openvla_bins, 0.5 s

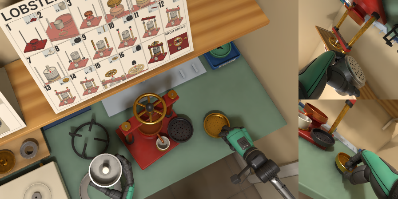R 285 141 1174, -20 -4 98, -45 -89 -12, 0, tips 15 40 123, 24 54 125, 6 54 125, -10 41 57, -21 40 52. L -135 222 956, -72 -69 -1, -67 70 -25, 96, tips 15 8 124, 21 -104 125, 4 -102 126, -12 -102 122, -28 -105 101. Base. Camera 1191, 1 -32 -95

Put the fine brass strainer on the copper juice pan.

128 123 113 131 127 129 1 128 128 128 128 128 128 128 128 128 127 129 127 128 129 127 128 128 128 128 128 128 215 128 128 128 128 128 128 128 128 128 128 128 128 128 128 128 128 128 128
